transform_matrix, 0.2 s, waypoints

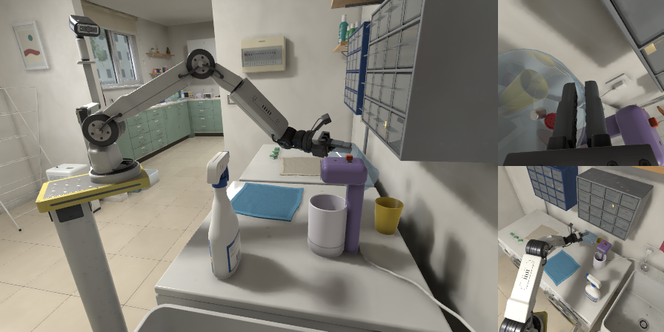R 680 -358 218, 36 -93 -5, -47 -23 85, 7. Camera 92 -811 424, 48 81 -33, 85 -52 -5
matrix: 0.805 -0.470 0.362 0.680 0.285 -0.228 -0.931 -0.358 0.520 0.853 -0.050 0.218; gripper: 0.007

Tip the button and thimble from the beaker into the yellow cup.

matrix: 0.810 -0.446 0.380 0.685 0.313 -0.219 -0.924 -0.364 0.495 0.868 -0.038 0.218; gripper: 0.000
